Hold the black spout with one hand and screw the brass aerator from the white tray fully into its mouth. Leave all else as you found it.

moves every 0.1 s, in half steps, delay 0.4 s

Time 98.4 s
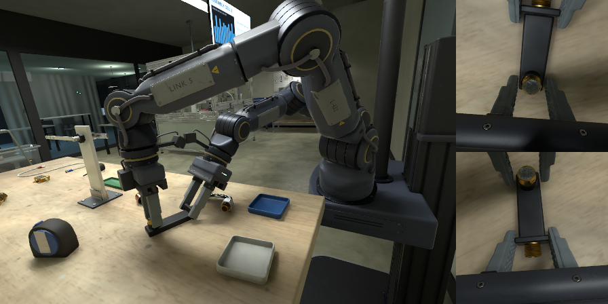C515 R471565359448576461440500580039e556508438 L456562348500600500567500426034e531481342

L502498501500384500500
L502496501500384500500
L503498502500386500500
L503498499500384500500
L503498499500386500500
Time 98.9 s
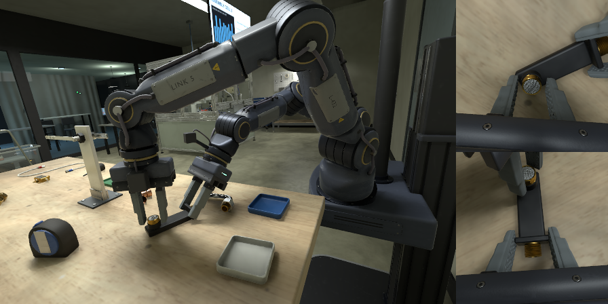C515 R471565359448576461440500580039e556508438 L456562348500600500598500518034e531479346

L502496501500386500500
L503498502500386500500e495496509
L503498502500386500500
L503498499500386500500
L502496501500386500500
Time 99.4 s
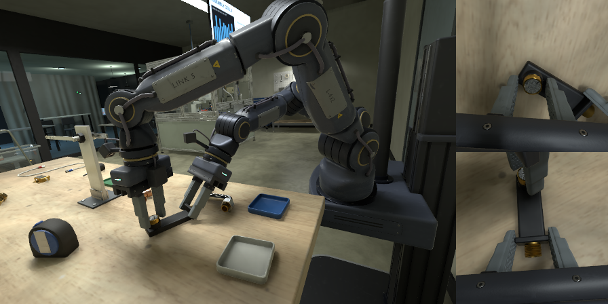C515 R471565359448576461440500580039e556508438 L456562348500600500524500597034e530476352

L502496501500386500500
L502498501499384502500
L503498499499384502500
L504498500500386500500e495500509
L504498500500388500500
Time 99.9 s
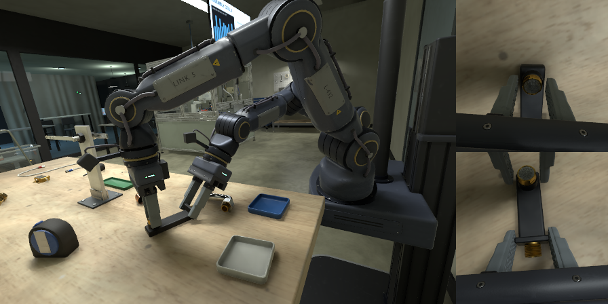C515 R471565359448576461440500580039e556508438 L456562348501600500437500577034e529475355

L502498501500388500500
L502498501500384500500
L502498501500382500500
L502498501500388500500
L502496501500406500500
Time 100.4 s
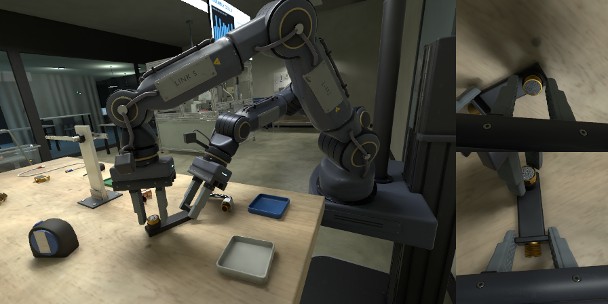C515 R471565359448576461440500580039e556508438 L456562348500600500403500475034e529474359

L503498502499430502500
L504498500499460502500
hold
hold
L502498501500500500479
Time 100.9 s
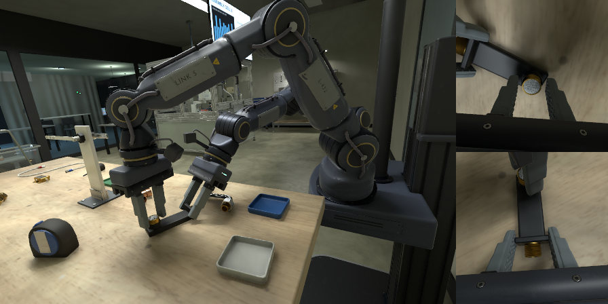C515 R471565359448576461440500580039e556508438 L456562348500600500460500408034e527473363

hold
hold
hold
hold
hold
L502498501500504500500
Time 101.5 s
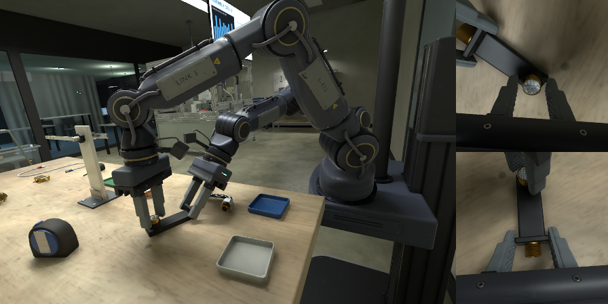C515 R471565359448576461440500580039e556508438 L456562348500600500466500406033e527473364

L502498501500524500500
L503498499500548500500
L503498499500576500500e503506483
L503498499500596500500
L502496501500604500500
L502496501500606500500
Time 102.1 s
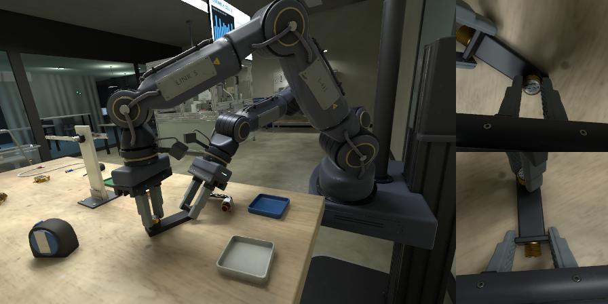C515 R471565359448576461440500580039e556508438 L456562348500600500455500411023e527473363

L503496502500604500500
L503496502500606500500
L503496502500608500500
L503498502500606500500e503508479
L503496502500604500500
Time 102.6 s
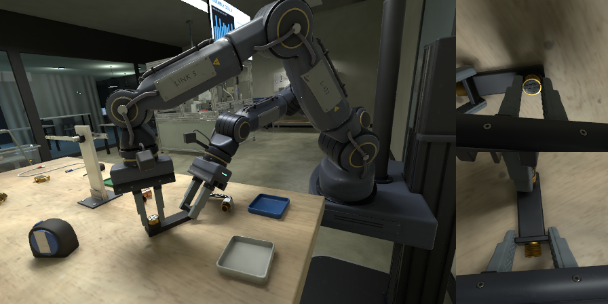C515 R471565359448576461440500580039e556508438 L456562348500600500403500477023e528474359

L503496499500606500500
L502496501500608500500
L503498502500606500500
L503496502500604500500
L504496500500606500500
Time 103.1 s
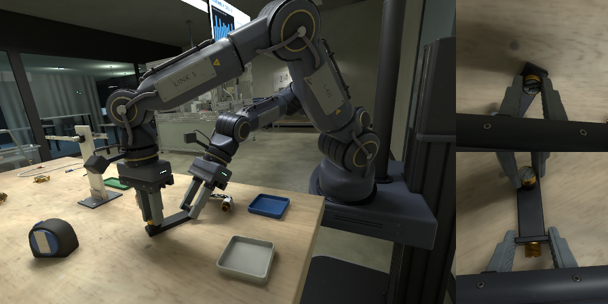C515 R471565359448576461440500580039e556508438 L456562348500600500426500567023e530475355

L504496500500608500500
L504498500500606500500
L502498501500606500500e499512478
L502496501500604500500
L503496499500606500500
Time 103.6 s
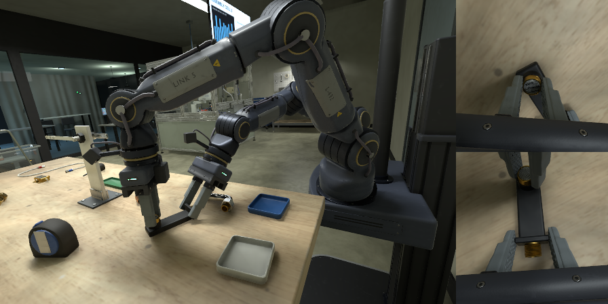C515 R471565359448576461440500580039e556508438 L456562348500600500514500599023e530476352

L504496500500604500500
L503496502500606500500
L502496501500608500500
L502496501500608500500
L503496499500604500500
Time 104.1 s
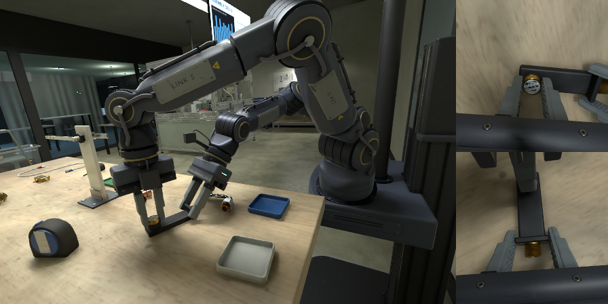C515 R471565359448576461440500580039e556508438 L456562348500600500585500553023e531478348

L504496500500594500500e502514480
L503496499500580500500
L503498499500566500500
L503498502500558500500
L503498502500550500500
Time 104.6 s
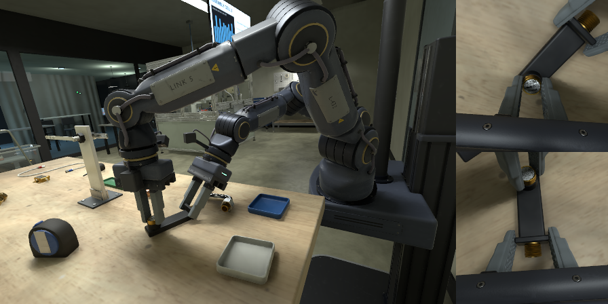C515 R471565359448576461440500580039e556508438 L456562348500600500592500461023e531480345

L504498500500540500500
L503498499500524500500
L503498499500510500500
hold
hold
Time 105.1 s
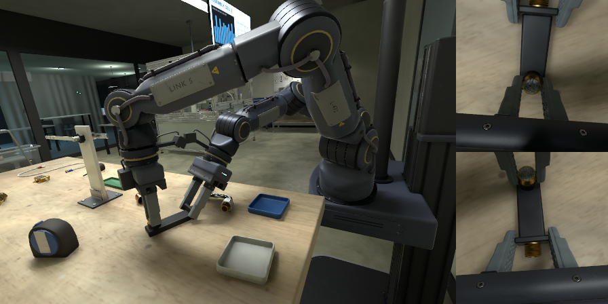C515 R471565359448576461441500580039e556508438 L456562348500600500556500417023e532482342

R503498502500500500525 L504498500500502500537
hold
hold
L502498501
hold
hold
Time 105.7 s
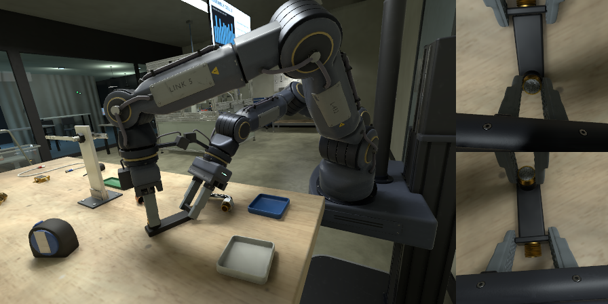C515 R471565359448576461441500580041e556508438 L456562348500600500547500412023e532482341

hold
hold
hold
hold
R507492504 L503494502500498500500
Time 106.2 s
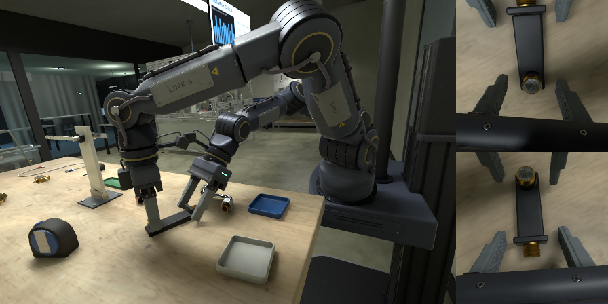C515 R471565360448576461441500580064e556508438 L456562348500600500546500411060e532482341

R513482510 L503490502500496500500
R523464520 L503486502499484502500
R535448532 L505486503499468502500
R540432546 L509486505500446500500
R540426558 L509490505500428500500
R536424565 L510496506500414500500
R531432566 L510498506500410500500
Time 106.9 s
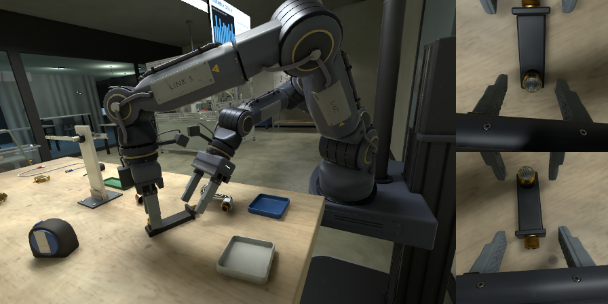C515 R475559363448576461440500580064e558499443 L457560348500600500557500418060e532481342

R522444557 L510498506500406500500
R516462540 L510498506500406500500e504490509
R509478524 L510498506500404500500e505490507
L510498506500406500500e506490510
L510498506500406500500e504490514
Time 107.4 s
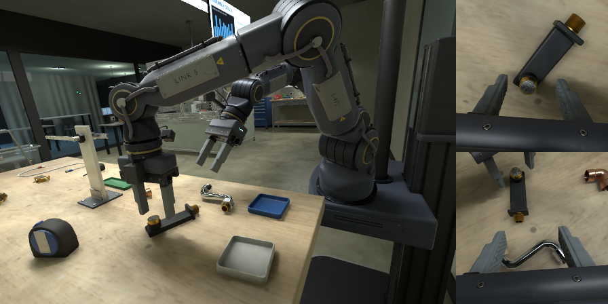C515 R483541379448576461440500580064e565481459 L458559350500600500598500478060e533477346

L510496506500406500500e504490514
L511496509500408500500e505490512
L511498509500408500500
L510498506500406500500
L510498506500406500500
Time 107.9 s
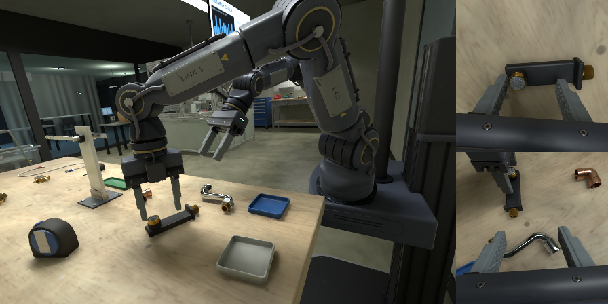C515 R484539382448576461440500580064e566479462 L460559351500600500584500554060e534475349

L510498506500406500500
L510498506500406500500
L510498506500408500500
L510498506500418500500
L509496505500434500500
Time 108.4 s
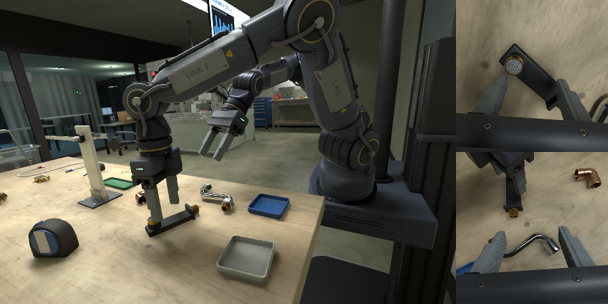C515 R484539382448576461440500580064e566479462 L463559353500600500517500599060e536472352

L507496504500452500500
L505498503500474500500
hold
hold
hold
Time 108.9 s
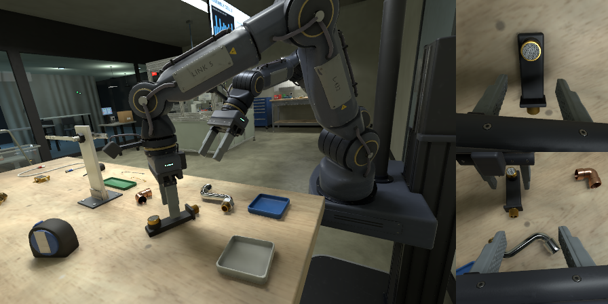C515 R484539382448576461440500580064e566479462 L464559354500600500447500585060e537470356

L502502501
L502508501
L503518499
L504524500
L503526499
L503524499499498502500
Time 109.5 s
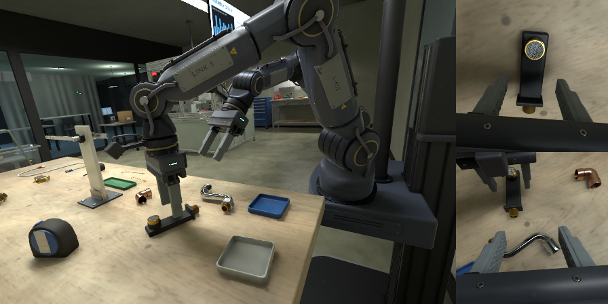C515 R484539382448576461440500580064e566479462 L464560354500600500441500581060e536470356

L503520499
L503512502
L502504501
hold
hold
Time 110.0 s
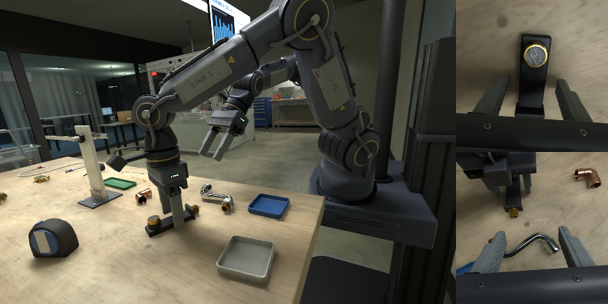C515 R484539382448576461440500580064e566479462 L465566354500600500440500580060e534471356

L502498501500500500460
Le500504493
hold
hold
hold
R503498502
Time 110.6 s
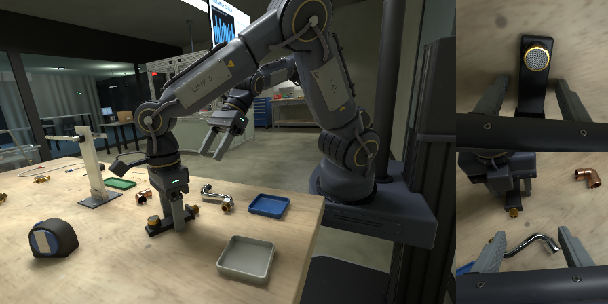C515 R484539382448576461440500580064e566479462 L465568354500600500440500580060e534471356

hold
hold
hold
L503484499
L503470499500502500500
L500454500499510502500
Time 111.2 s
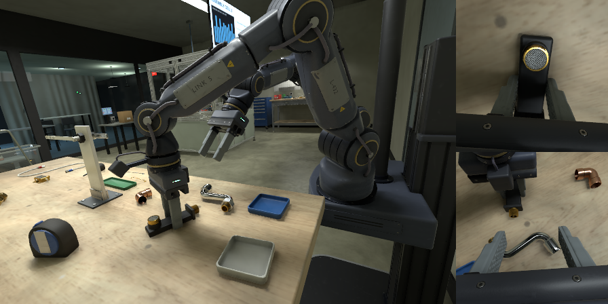C515 R484539382448576461440500580064e566479462 L465568354500600500440500580034e534472355

L498448499500522500500
L491454495500542500500
L486470492500558500500
L485486489500570500500
L484492488500578500500
L484496488499582502500
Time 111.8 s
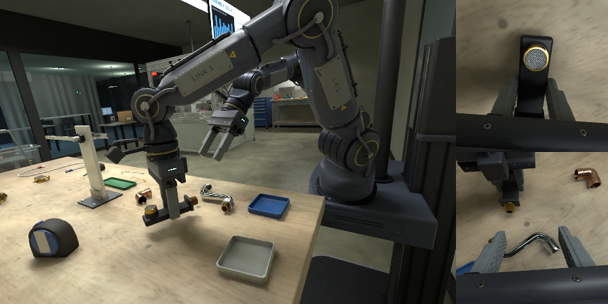C515 R484539382448576461440500580064e566479462 L464559353500600500450500587034e537470355

L484500488499582502500
L485508489499570502500
L488518493500554500500
L493530496500534500500e482522483
L498536499500516500500
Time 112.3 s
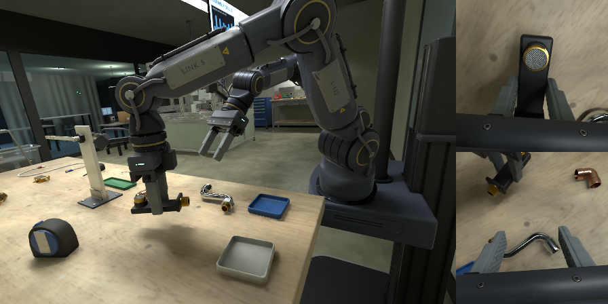C515 R484539382448576461440500580064e566479462 L459557351500600500516500599034e534473353

L503534499499506502500
L502526501
L503514499
L503508499500500500500
hold
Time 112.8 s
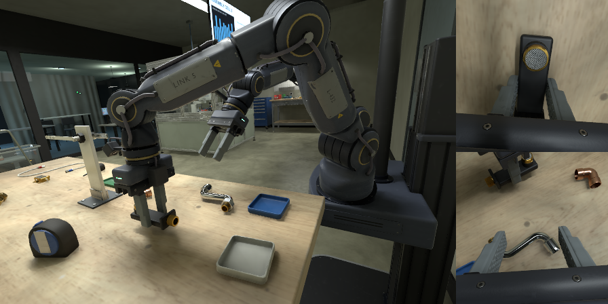C515 R484539382448576461440500580064e566479462 L456563349500600500548500588034e531477350

hold
L503498502500500500522
hold
hold
hold
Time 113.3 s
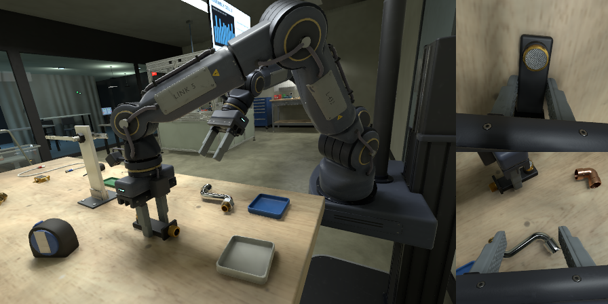C515 R484539382448576461440500580064e566479462 L457568349500600500549500587034e529478349

L502498501
hold
hold
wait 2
L502488501
L504474500
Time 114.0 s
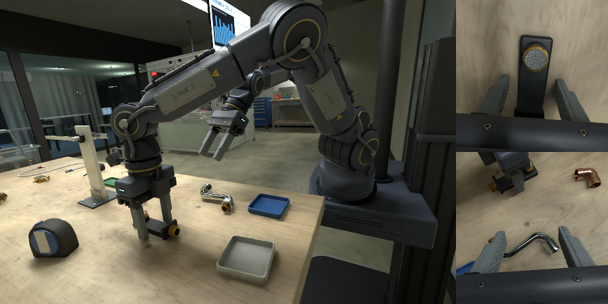C515 R484539382448576461440500580064e566479462 L456568349500600500549500587056e529478349

L508454502
L513438505
L523430509
L535428511
L546434513
L546444513
L536460509
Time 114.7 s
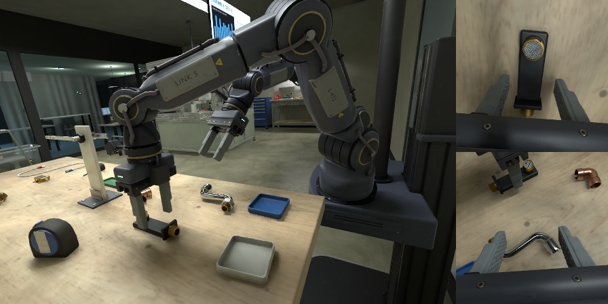C515 R484539382448576461440500580064e566479462 L458558350500600500549500587056e534474351

L523474509
L513486505
hold
hold
hold
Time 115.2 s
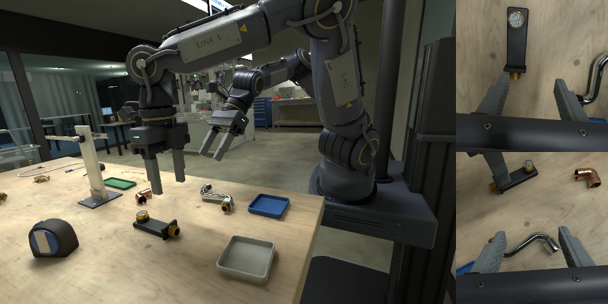C515 R484539382448576461440500580064e566479462 L467544352499600500549501587056e544467354

hold
hold
hold
hold
hold
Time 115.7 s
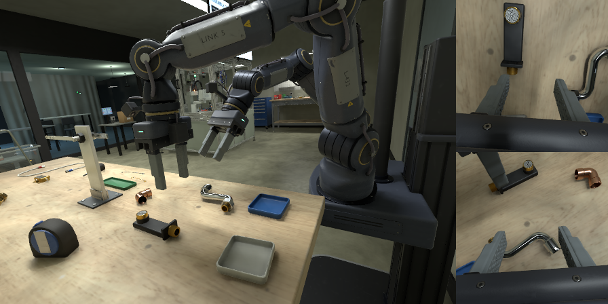C515 R484539382448576461440500580064e566479462 L468543353500600500549500587056e545466355

hold
hold
hold
hold
hold
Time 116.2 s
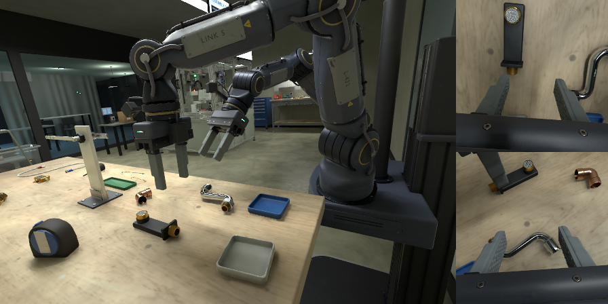C515 R484539382448576461440500580064e566479462 L468543353500600500549500587056e545466355

done
